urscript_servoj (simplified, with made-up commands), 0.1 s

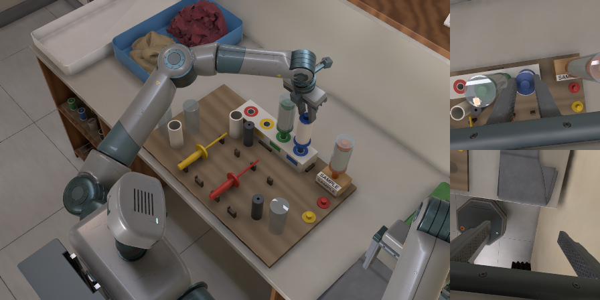R joints 5 133 22 93 -42 109 -162, 379 -469 478, 0 0 -100, 0 -100 0, 128. L joints 115 15 -104 70 -77 83 -127, 753 71 254, 26 0 -97, 0 -100 0, 32. Torso joints 589. Base. Camera -145 -535 1461, 41 45 -80, 74 -67 0
right: servoj([0.0907, 2.3210, 0.3890, 1.6260, -0.7406, 1.8981, -2.8208])
right: rq_move(0)
left: servoj([2.0127, 0.2668, -1.8068, 1.2249, -1.3441, 1.4525, -2.2153])
left: rq_move(192)
set_torso([0.589])
set_base([0.000, 0.000, 0.0000])

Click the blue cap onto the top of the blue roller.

left: servoj([2.0229, 0.2797, -1.8049, 1.2635, -1.3423, 1.4544, -2.1908])
set_base([0.000, 0.000, -0.0003])
